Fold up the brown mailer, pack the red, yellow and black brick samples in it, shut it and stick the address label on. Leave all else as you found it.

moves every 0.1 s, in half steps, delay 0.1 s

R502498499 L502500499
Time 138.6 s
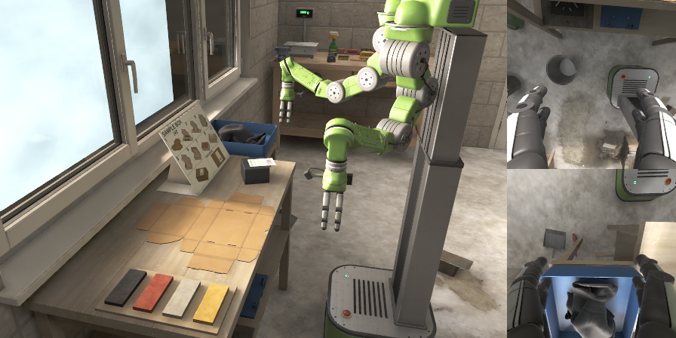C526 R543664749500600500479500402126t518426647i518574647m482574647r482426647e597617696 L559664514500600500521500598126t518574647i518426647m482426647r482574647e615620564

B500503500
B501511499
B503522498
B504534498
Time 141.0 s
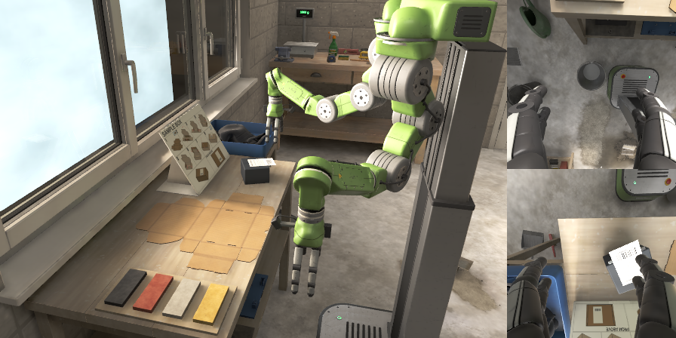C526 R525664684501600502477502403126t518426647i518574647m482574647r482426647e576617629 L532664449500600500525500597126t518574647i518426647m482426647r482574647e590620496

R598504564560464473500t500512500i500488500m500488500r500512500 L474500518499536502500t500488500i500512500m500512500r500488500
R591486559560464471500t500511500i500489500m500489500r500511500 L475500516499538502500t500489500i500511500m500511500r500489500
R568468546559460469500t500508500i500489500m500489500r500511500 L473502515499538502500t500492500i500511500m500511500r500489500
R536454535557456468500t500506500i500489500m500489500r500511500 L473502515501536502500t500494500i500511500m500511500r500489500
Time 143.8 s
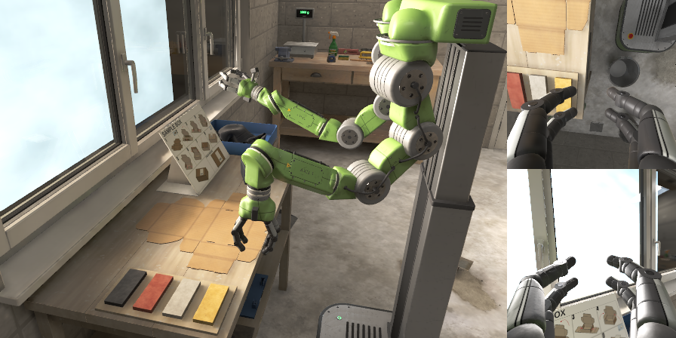C526 R473595666424475559561502579044t518470647i518530647m482530647r482470647e590631600 L501664475494600499598505482044t518530647i518470647m482470647r482530647e576626492

hold
R503496497502500499500
R498486487509494498500
R485474465521486500500
R478464440534476499500
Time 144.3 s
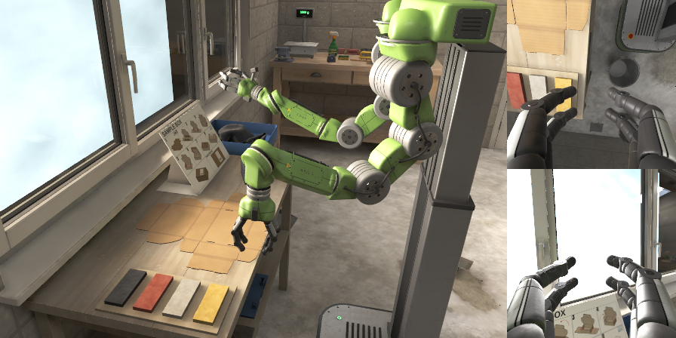C526 R473594664422474557559500580044t518470647i518530647m482530647r482470647e590631600 L501664475494600499598505482044t518530647i518470647m482470647r482530647e576626492

R474458416544470500500
R476462404548466499500
R481470401548466499500
R489482414540470499500
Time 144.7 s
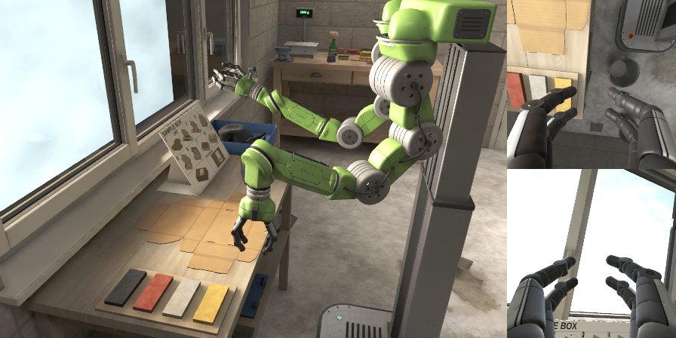C526 R467586648413461532543475587044t518470647i518530647m482530647r482470647e590631600 L501664475494600499598505482044t518530647i518470647m482470647r482530647e576626492

R497490439529478500500
R501496469515488500500
hold
R502500499502498501500
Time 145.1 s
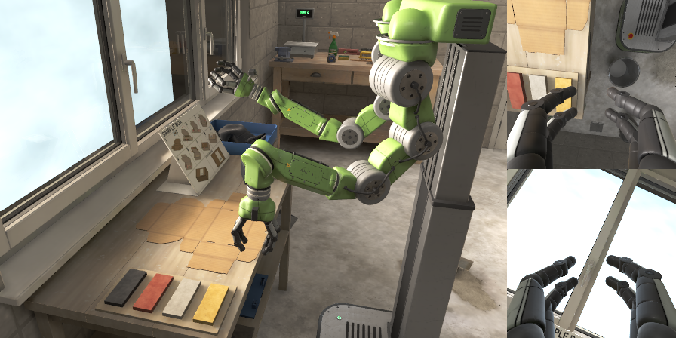C526 R465583634410457510530457585044t518470647i518530647m482530647r482470647e590631600 L501664475494600499598505482044t518530647i518470647m482470647r482530647e576626492

hold
hold
R502502499 L502504499
R502516499e500512500 L502516499e496520499
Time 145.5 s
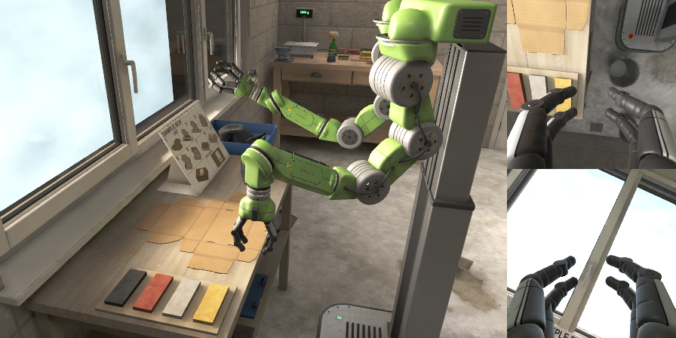C526 R465584633410457508529456585044t518470647i518530647m482530647r482470647e590631600 L501664475494600499598505482044t518530647i518470647m482470647r482530647e576626492

R502532501e500530500 L502532501e496538499
R502546501e500544500 L502546501e496548499
R502546501e500548500 L502548501e498548499
R502540501e498544501 L502542501e496544499
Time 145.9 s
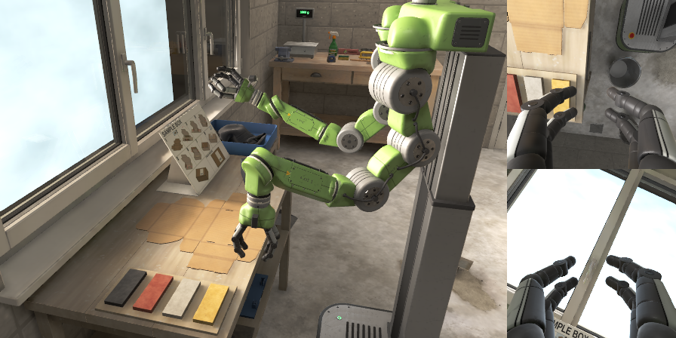C526 R465590633410457508529456585044t518470647i518530647m482530647r482470647e590637600 L501671475494600499598505482044t518530647i518470647m482470647r482530647e575633492

R504528499e498532501 L502528501e496532499
hold
hold
R502498501
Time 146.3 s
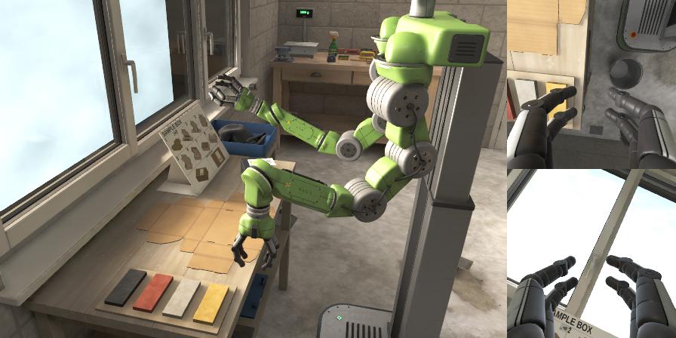C526 R465597633410457508529456585044t518470647i518530647m482530647r482470647e590644600 L500677475494600499598505482044t518530647i518470647m482470647r482530647e575639492

hold
hold
R495510451529490494500 L492498514498518499500
R491520402558478487500 L483496530498536499500
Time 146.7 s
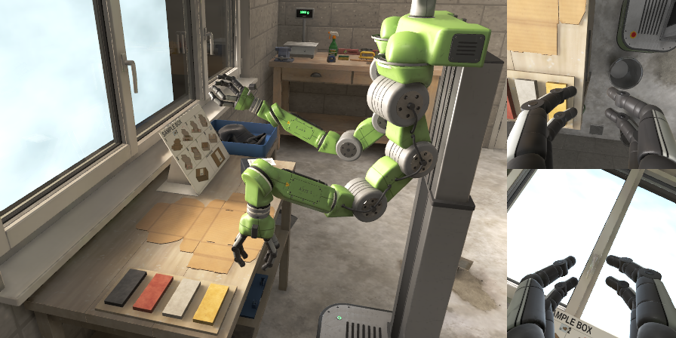C526 R465596633410457508529456585044t518470647i518530647m482530647r482470647e590643600 L500677475494600499598505482044t518530647i518470647m482470647r482530647e575639492

R490534383571474483500 L476494539498544501500
R493544388572472481500 L476494539499544502500
R497560395573470479500 L478496541499544502500
R502574405571470479500 L480498542499544502500
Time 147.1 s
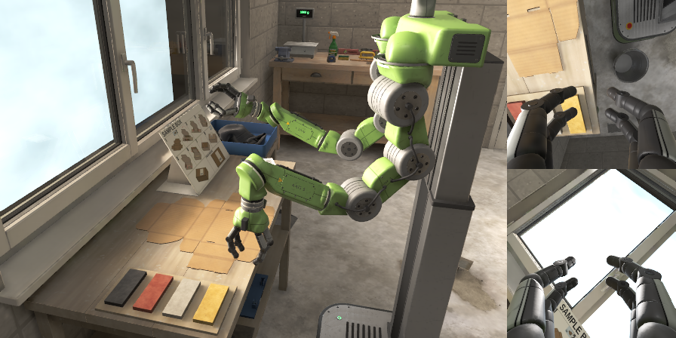C526 R462603611407471476510420559044t518470647i518530647m482530647r482470647e590642599 L496676482494600499589505454044t518530647i518470647m482470647r482530647e572639493

R512588422569470476500 L479496544498544501500
R522600438570470472500 L481496544498544501500
R530608452569470470500 L483496545499544502500
R536608462570470468500 L484496548499544502500
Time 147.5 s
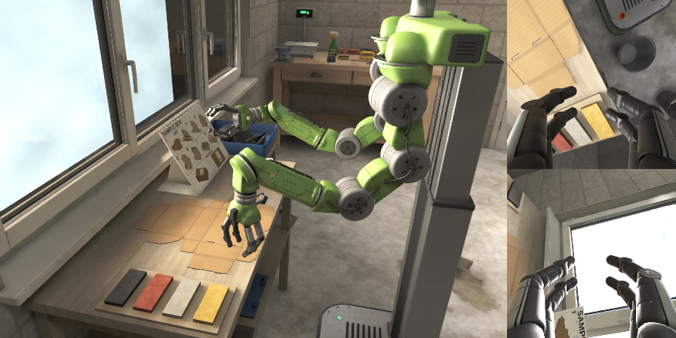C526 R464623593413505451487402512044t518470647i518530647m482530647r482470647e589641599 L491676492493600500569504428044t518530647i518470647m482470647r482530647e568640494

R545608482568470467500 L484496548499544504500
R554608501566472465500 L484496548497544503500
R562602522565472462500 L488496549498542501500
R569594536563472460500e489488501 L490494549499542502500e482508513
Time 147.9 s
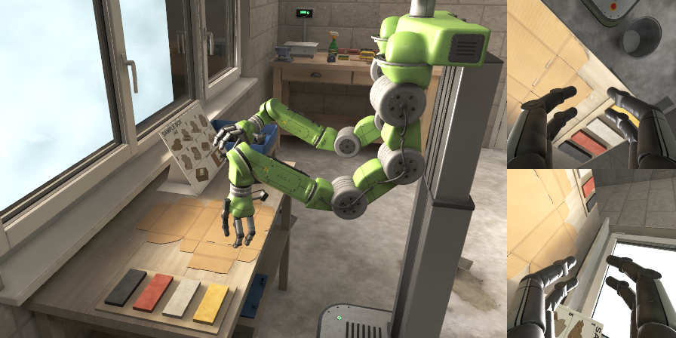C526 R474647588430549448468413461044t518470647i518530647m482530647r482470647e588639599 L487676502492600501542504410044t518530647i518470647m482470647r482530647e565640496

R572584548564474458500e490480499 L493494548499544504500
R578576556564474458500e491484495 L498490545497544503500
R587544560559472461500 L507486541498544501500
R594518562555470462500 L515484535498544501500
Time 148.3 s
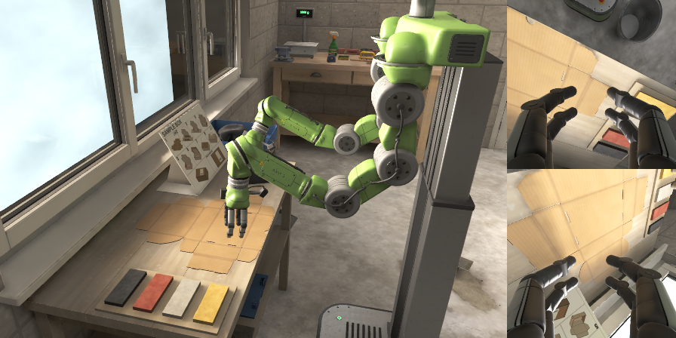C526 R487665597454582465460446426044t518470647i518530647m482530647r482470647e587637598 L485675511491600501516503401044t518530647i518470647m482470647r482530647e562641499

R596502565552468463500e497490497 L518478532498544501500e506488508
R589500561547470466500e497500497 L518480530498540501500e509482507
R556500537529480477500 L512488518498524501500
R521500512 L505496505500510500500
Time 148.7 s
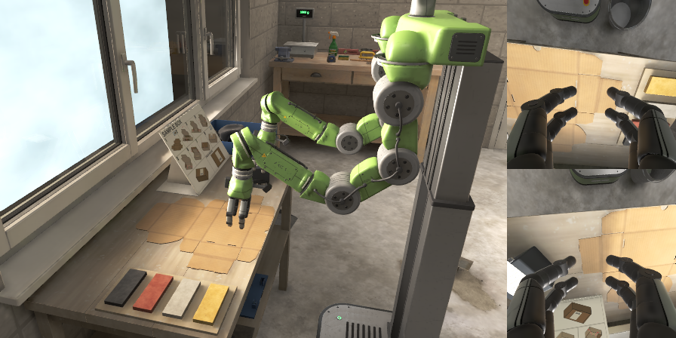C526 R510670613485599497473493404044t518470647i518530647m482530647r482470647e588636597 L488671519490599502480500402044t518530647i518470647m482470647r482530647e563638501

R502500501503500497500 L500498500
hold
hold
hold
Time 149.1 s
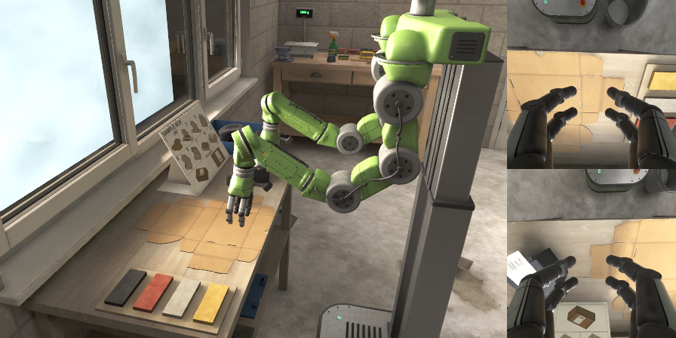C526 R512670615490599502475500403044t518470647i518530647m482530647r482470647e588636596 L488670520490600503476500403044t518530647i518470647m482470647r482530647e563638501

hold
L504498499
L504498499
hold
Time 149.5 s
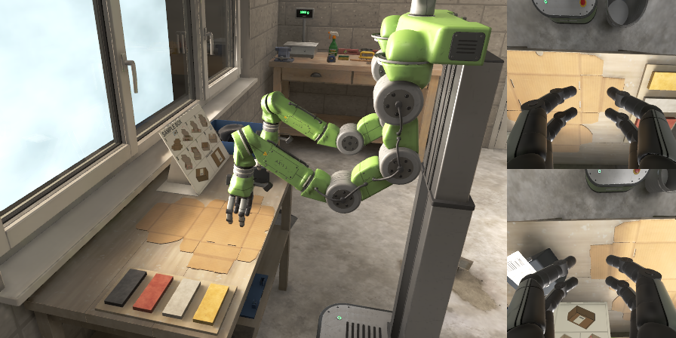C526 R512670615490599502475500403044t518470647i518530647m482530647r482470647e588636596 L489670520490599503476500403044t518530647i518470647m482470647r482530647e564638501

hold
R470516502503500505500e487494502 L468516495499500504500
R438532505506500508500e466502503 L432532489497498510500e476512504
R421538507507500510500 L415538486499498512500
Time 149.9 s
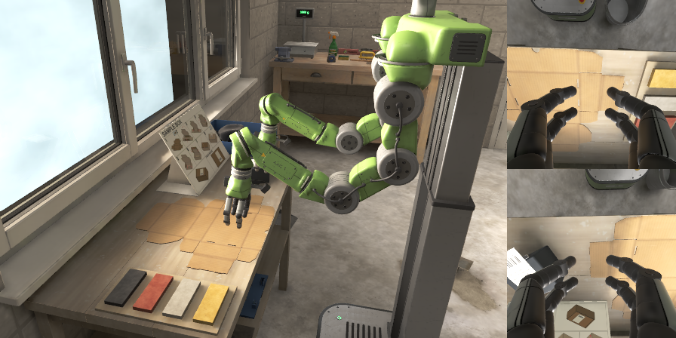C526 R508672615488599503475500403044t518470647i518530647m482530647r482470647e587635596 L485672519489599502476499403044t518530647i518470647m482470647r482530647e562639501

R417536505509502511500 L410536487498500514500
R420538504509502513500 L413538485498500514500
R424538505509502513500 L417538485498500516500
R426536506509500513500 L419536485499500516500
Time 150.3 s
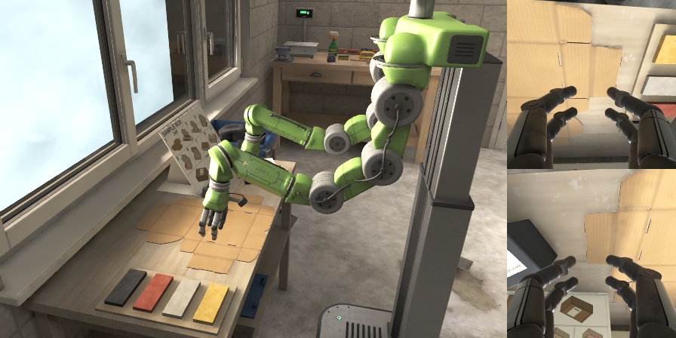C526 R490681617482598509474504403044t518470647i518530647m482530647r482470647e577636597 L465681517481598501477496403044t518530647i518470647m482470647r482530647e552639502

R424536505507500512500 L418536487499500516500
R422536505507502512500 L416538486498498516500
R426534506509502513500 L420536488498498514500
R453522503 L450520492499500510500
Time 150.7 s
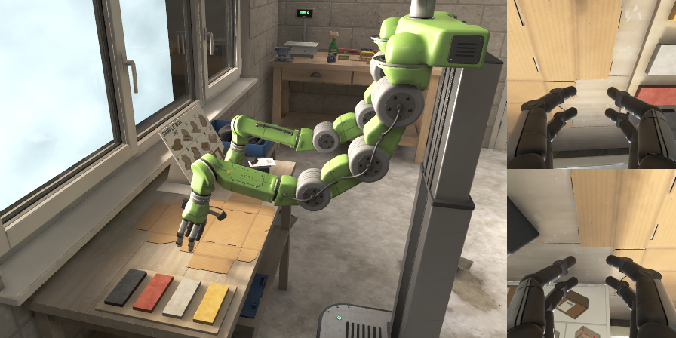C526 R476688618477596513473507404044t518470647i518530647m482530647r482470647e567634598 L450688514473596500477493403044t518530647i518470647m482470647r482530647e542637502

L484504498
L502496499
hold
hold
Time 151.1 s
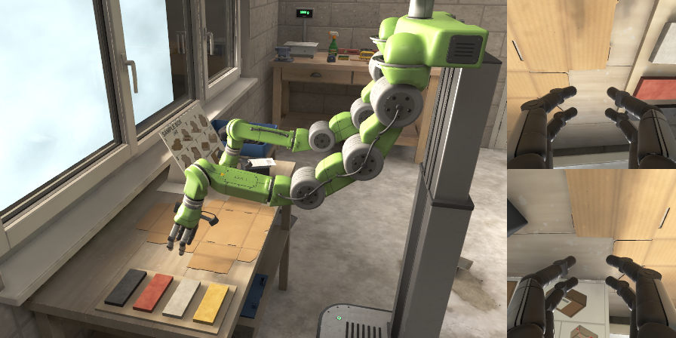C526 R470691618473595516473508404044t518470647i518530647m482530647r482470647e563633598 L443691513469595499478492403044t518530647i518470647m482470647r482530647e539635502

hold
R498502499 L498502501
L498502501
R502500501 L501500502
